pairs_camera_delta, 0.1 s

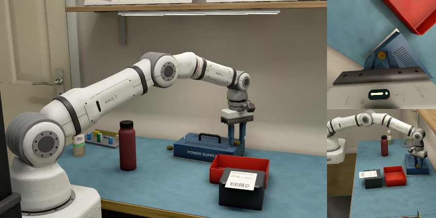R 268 116 1473, 2 97 25, -90 13 -41, 34. Base. Camera 546, -2 -97 -24

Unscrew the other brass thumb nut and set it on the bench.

position x=+0 y=+0 z=-1 rotation rx=+0.4 ry=+26.7 rz=+6.6
